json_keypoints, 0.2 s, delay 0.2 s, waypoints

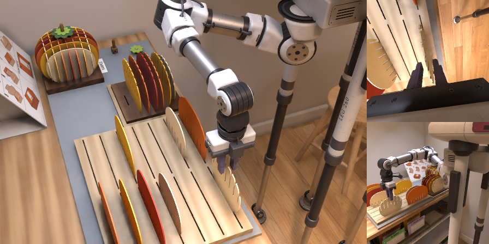R 556 246 153, 0 0 -100, -100 -1 0, 23. Base. Camera 926 901 1016, -26 -68 -69, -94 35 1
{"arm": {"points": [555.3, 246.1, 273.0, 577.3, 246.5, 153.1, 534.2, 246.1, 152.9]}, "base": [0.0, 0.0, 0.000]}

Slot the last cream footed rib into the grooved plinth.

{"arm": {"points": [554.1, 247.2, 274.0, 564.6, 246.8, 154.1, 544.5, 246.4, 154.0]}, "base": [0.2, -0.4, 0.001]}
